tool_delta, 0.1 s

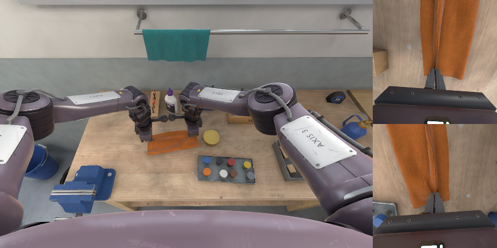R 25 717 418, 0 100 0, -12 0 99, 2. L -176 719 391, 0 100 0, 13 0 -99, 2. Base. Head 0 56. Camera 738, 0 83 55, 100 0 0

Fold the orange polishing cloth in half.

R498500502500499500520 L497498503500499500522 B500500500
